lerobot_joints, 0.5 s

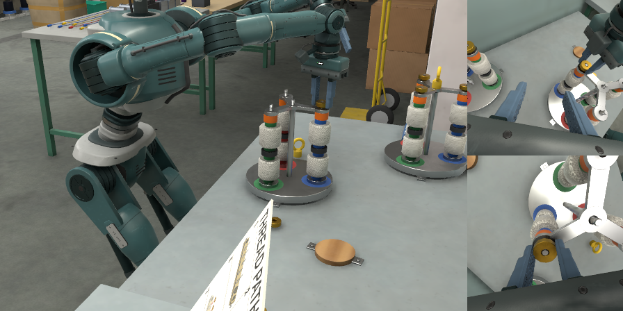R joints 111 -2 -105 57 -64 89 164, 527 36 258, 0 0 -100, -95 32 0, 31. L joints 101 66 -78 102 -71 63 -12, 523 227 356, 47 -57 -67, -77 -64 0, 55. Torso joints 342. Base. Camera 773 -1268 698, -32 85 -41, 94 35 0
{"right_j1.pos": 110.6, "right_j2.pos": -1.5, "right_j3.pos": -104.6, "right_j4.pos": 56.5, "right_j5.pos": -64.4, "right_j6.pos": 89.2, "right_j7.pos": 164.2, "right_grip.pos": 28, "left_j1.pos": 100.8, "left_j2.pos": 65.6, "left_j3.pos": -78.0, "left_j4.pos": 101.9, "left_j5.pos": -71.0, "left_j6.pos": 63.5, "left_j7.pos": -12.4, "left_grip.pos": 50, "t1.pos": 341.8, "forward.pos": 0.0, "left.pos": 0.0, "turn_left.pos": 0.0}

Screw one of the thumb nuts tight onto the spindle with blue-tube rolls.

{"right_j1.pos": 108.1, "right_j2.pos": -1.2, "right_j3.pos": -99.9, "right_j4.pos": 56.1, "right_j5.pos": -69.1, "right_j6.pos": 91.9, "right_j7.pos": 112.9, "right_grip.pos": 39, "left_j1.pos": 100.8, "left_j2.pos": 65.6, "left_j3.pos": -78.0, "left_j4.pos": 101.9, "left_j5.pos": -71.0, "left_j6.pos": 63.5, "left_j7.pos": -12.4, "left_grip.pos": 50, "t1.pos": 341.8, "forward.pos": -0.2, "left.pos": 0.1, "turn_left.pos": 0.0}
